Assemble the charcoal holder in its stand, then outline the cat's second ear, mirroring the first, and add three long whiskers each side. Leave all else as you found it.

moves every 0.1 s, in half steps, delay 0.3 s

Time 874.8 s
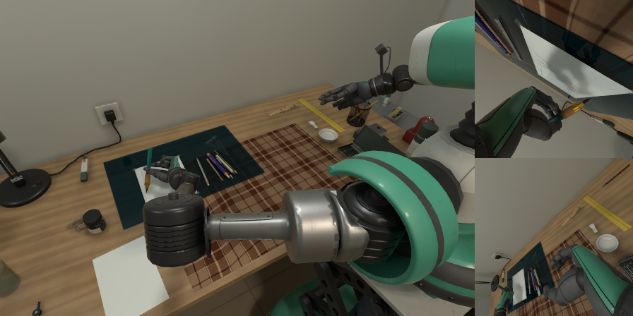C543 R575616449409529472491554584038t515520624i524573625m506573625r490540566l479539559e702584414 L429662409405505532470448420008t515465624i525443626m506442625r490457556l478458551e478593311

L561502538e503500536
L557498528e503496532
L540484505
L515468479
L478472453
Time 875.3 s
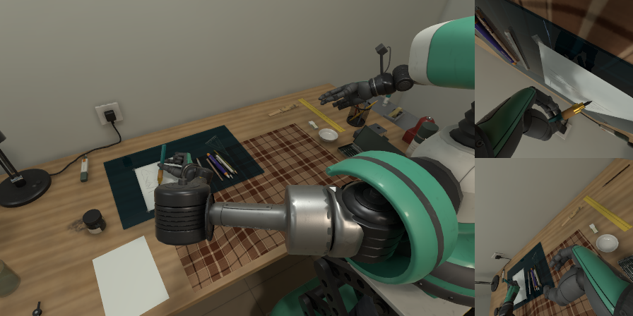C543 R575616449409529472491554584038t515520624i524573625m506573625r490540566l479539559e702584414 L440666420405505532470448420008t515465624i524444626m506441626r490457556l478458551e479595320

L452484438
L438496432
L442506440
L471520483
L507530530
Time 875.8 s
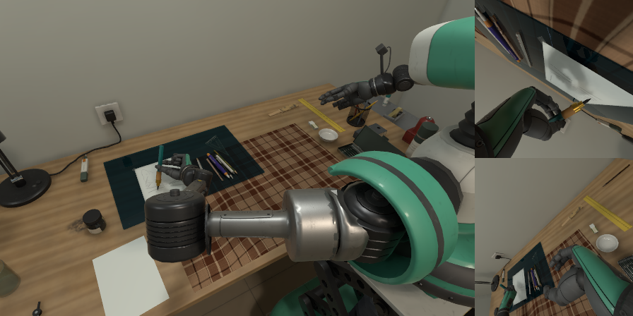C543 R575616449409529472491554584038t515520624i524573625m506573625r490540566l479539559e702584414 L438661411405505532470448420008t515465624i525443626m506442626r490457556l478458551e478593312

L534524553
L546510552
L552500548
L549496540
L535482515
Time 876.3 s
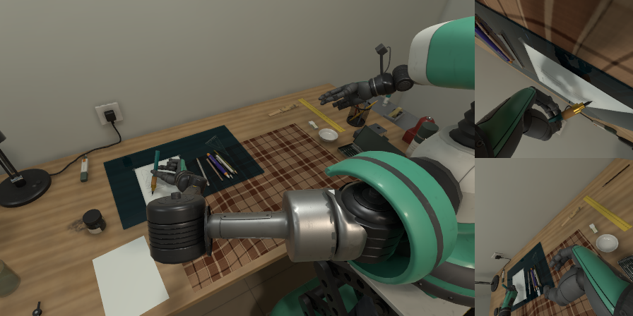C543 R575616449409529472491554584038t515520624i524573625m506573625r490540566l479539559e702584414 L436667412405505532470448420008t514465624i524444626m506441626r490457556l478458551e479595313

L518470489t505477490i497513494m500511494
L503476484
L500490492
hold
hold
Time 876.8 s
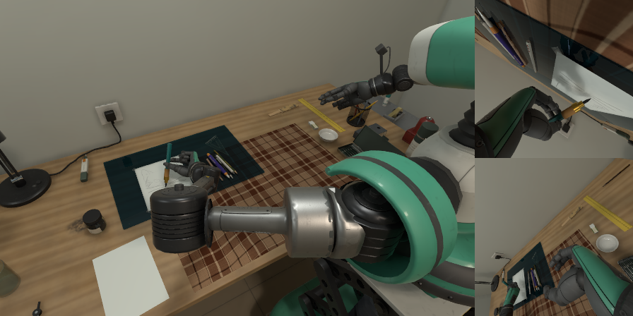C543 R575616449409529471491554584038t515520624i524573625m506573625r490540566l479539559e702584414 L445663417405505532470448420008t516465624i525443626m506442625r490457556l478458551e479595317

L520484505504498494500
L540468509510498488500
L563452514513496480500
L577442517515496473500
L597432523521494465500
